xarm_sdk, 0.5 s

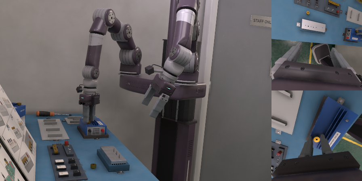R 387 -110 80, -1 0 -100, -98 -19 1, 28. L 420 300 216, 21 -38 -90, -47 -85 25, 94. Base. Camera 1264 1046 431, -71 -69 -14, -70 71 7
right.set_servo_cartesian([387.1, -110.0, 80.2, 179.6, 0.3, -79.3])
right.set_gripper_position(251)
left.set_servo_cartesian([419.7, 300.3, 215.9, 164.6, -21.0, -23.2])
left.set_gripper_position(850)
base.move(0.0, 0.0, 0.0)

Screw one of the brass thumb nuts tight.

right.set_servo_cartesian([387.0, -110.4, 80.2, 180.1, 0.3, -13.6])
left.set_servo_cartesian([419.7, 300.3, 215.8, 164.7, -21.0, -23.2])
base.move(0.0, -0.2, 0.0)
